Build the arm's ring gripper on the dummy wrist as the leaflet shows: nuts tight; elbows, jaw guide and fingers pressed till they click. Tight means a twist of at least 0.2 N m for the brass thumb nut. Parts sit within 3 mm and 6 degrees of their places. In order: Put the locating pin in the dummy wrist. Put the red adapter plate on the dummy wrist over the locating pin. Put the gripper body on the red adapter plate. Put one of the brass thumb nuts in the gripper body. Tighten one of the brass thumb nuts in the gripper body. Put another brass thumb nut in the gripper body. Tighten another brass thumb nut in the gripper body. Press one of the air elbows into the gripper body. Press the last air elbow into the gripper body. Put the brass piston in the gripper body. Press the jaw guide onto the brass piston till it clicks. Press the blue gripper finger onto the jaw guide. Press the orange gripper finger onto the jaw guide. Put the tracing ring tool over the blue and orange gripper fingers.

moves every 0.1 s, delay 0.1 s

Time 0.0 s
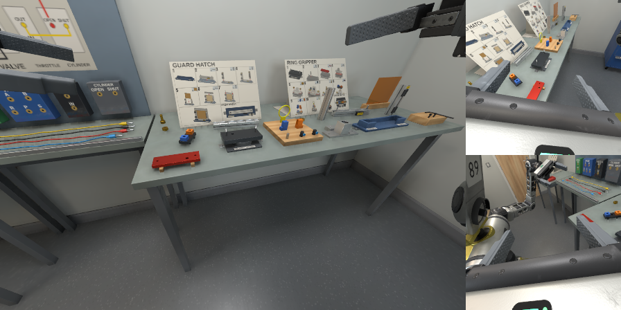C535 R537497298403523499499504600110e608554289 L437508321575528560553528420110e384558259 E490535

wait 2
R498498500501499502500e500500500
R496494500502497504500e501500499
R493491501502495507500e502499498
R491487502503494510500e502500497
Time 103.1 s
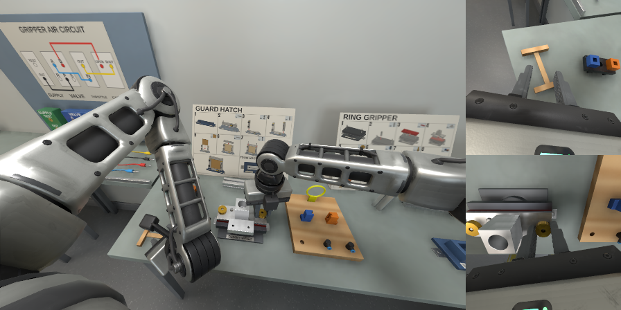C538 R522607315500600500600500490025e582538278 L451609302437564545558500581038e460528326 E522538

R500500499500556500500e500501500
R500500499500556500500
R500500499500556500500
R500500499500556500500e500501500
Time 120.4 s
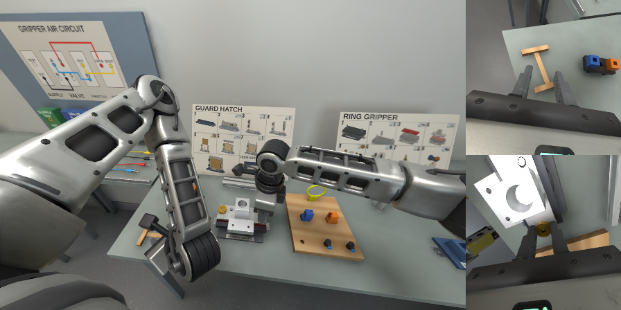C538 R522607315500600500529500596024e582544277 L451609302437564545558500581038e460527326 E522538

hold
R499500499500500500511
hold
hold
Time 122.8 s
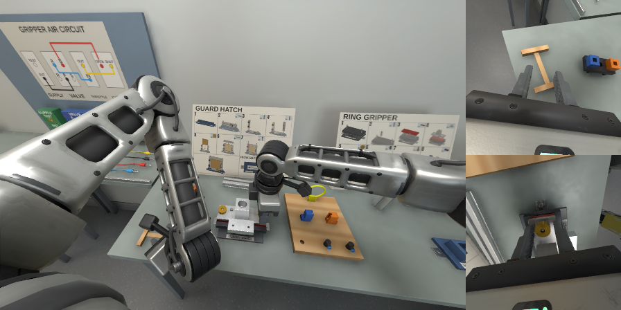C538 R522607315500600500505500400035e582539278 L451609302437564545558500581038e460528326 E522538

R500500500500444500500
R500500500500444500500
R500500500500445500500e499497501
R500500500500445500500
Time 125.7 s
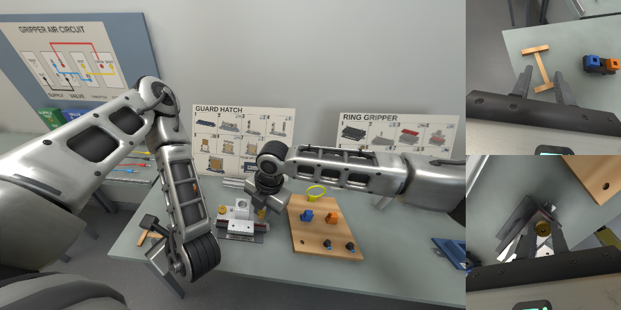C538 R522608315500600500567500426025e582539278 L451610302437564545558500581038e460528326 E522538

R500500499500556500500
R500500499500556500500e500501500
R500500499500555500500
R500500499500555500500
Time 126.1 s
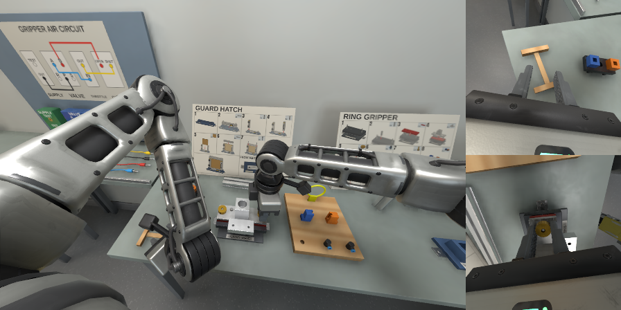C538 R522607315500600500479500402025e582539278 L451609302437564545558500581038e460528326 E522538

R500500499500556500500e502500499
R500500499500556500500
R500500499500555500500
R500500499500555500500
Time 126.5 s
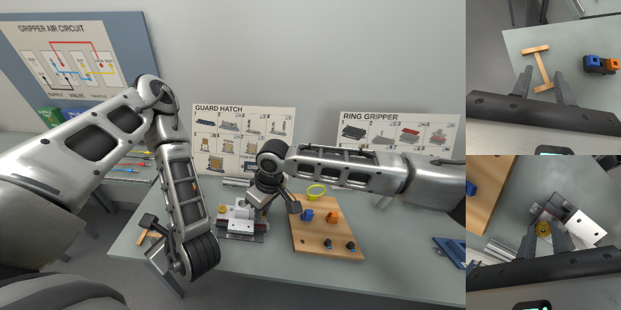C538 R522607315500600500419500441025e582539278 L451609302437564545558500581038e460527326 E522538

R500500499500556500500e501502499
R500500499500556500500
R500500499500555500500
R500500499500555500500e500502500
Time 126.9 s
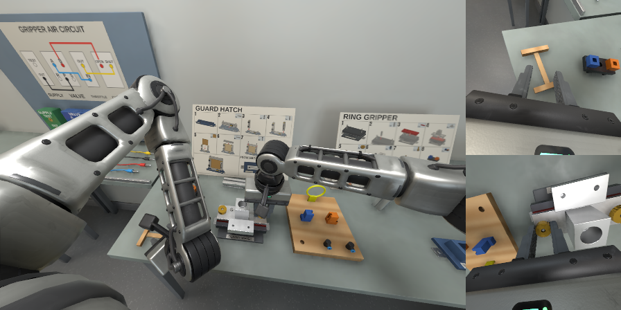C538 R522608316500600500405500531025e582542278 L451610302437564545558500581038e460528326 E522538

R500500499500556500500
R500500499500556500500
R500500499500555500500e501503499
R500500499500555500500
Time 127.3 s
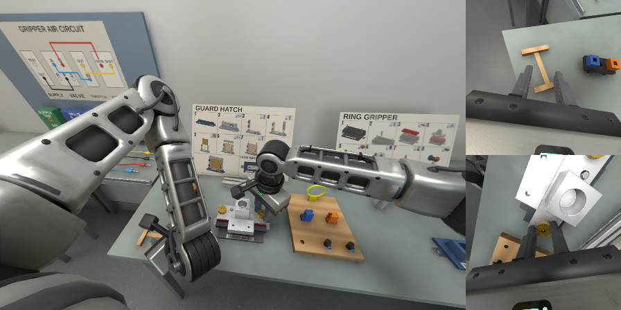C538 R522607315500600500450500587025e582543277 L451609302437564545558500581038e460528326 E522538

R500500499500556500500e500501500
R500500499500543500500
R500500499500521500500
hold
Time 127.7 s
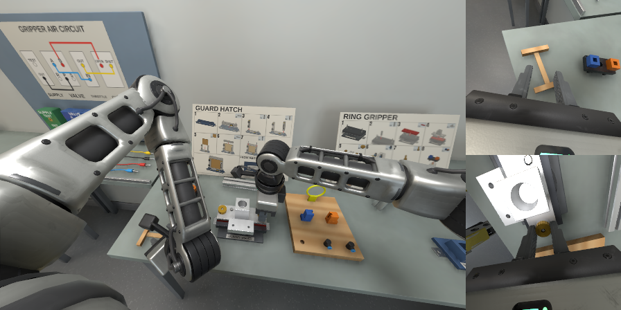C538 R522607315500600500524500597025e583543277 L451609302437564545558500581038e460528326 E522538

hold
R500500499500499500510
hold
hold
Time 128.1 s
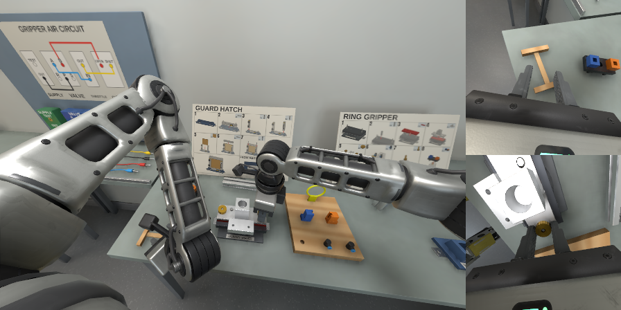C538 R522607315500600500529500596035e583544277 L451609302437564545558500581038e460527326 E522538

hold
R500500501500496500500
R500500500500477500500
R499500500500456500500
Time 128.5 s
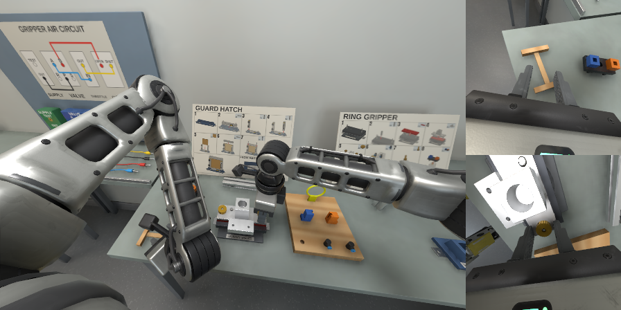C538 R522607315500600500527500596035e583544277 L451609302437564545558500581038e460528326 E522538

R500500500500446500500
R500500500500445500500e501494500
R500500500500445500500
R500500500500444500500
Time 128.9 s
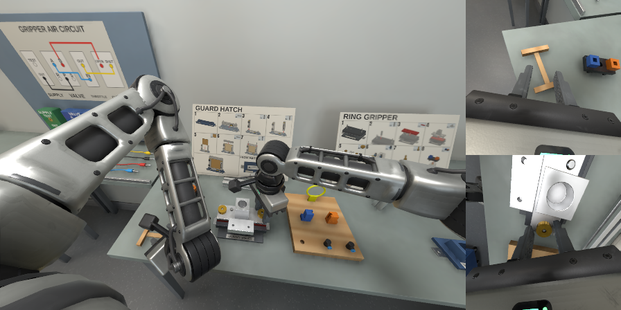C538 R522608315500600500455500589035e583543277 L451609302437564545558500581038e460528326 E522538

R500500500500444500500
R500500500500445500500e501495500
R500499500500445500500
R500499500500444500500
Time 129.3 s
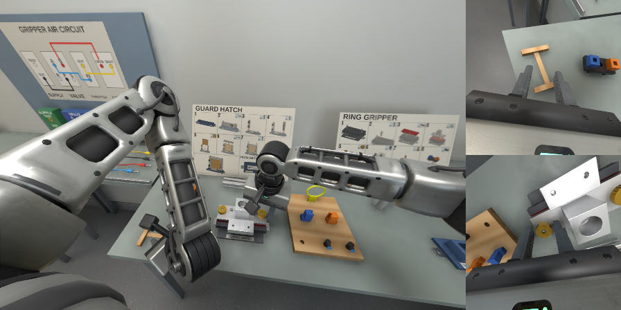C538 R522608315500600500403500526035e582541278 L451609302437564545558500581038e460528326 E522538

R500500500500444500500
R500501500500445500500e499496501
R500500500500445500500
R500499501500444500500
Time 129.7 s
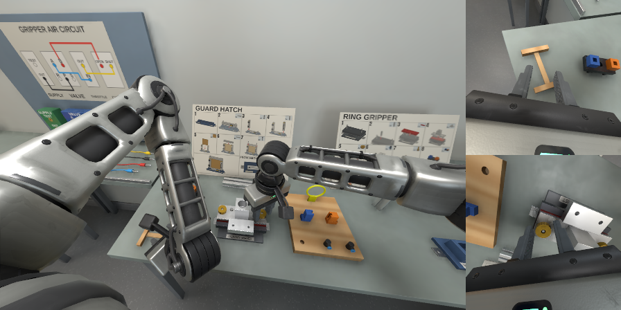C538 R522608315500600500416500445035e582540278 L451609302437564545558500581038e460528326 E522538

R500500500500444500500
R500501500500445499500e500496500
R500500500500445499500
R500499500500444500500
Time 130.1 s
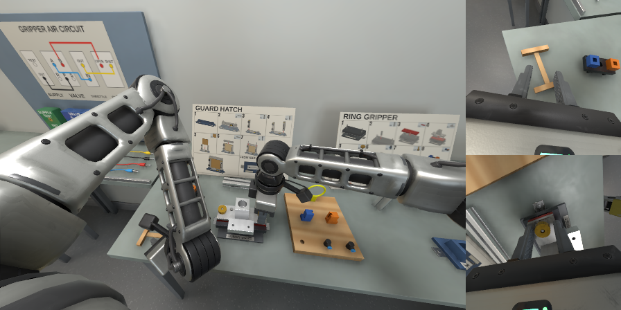C538 R522607315500600500485500401035e582539278 L451609302437564545558500581038e460527326 E522538

R500500500500444500500
R500500500500445500500e500498500
R499500500500445500500
R500500500500445500500e499496501
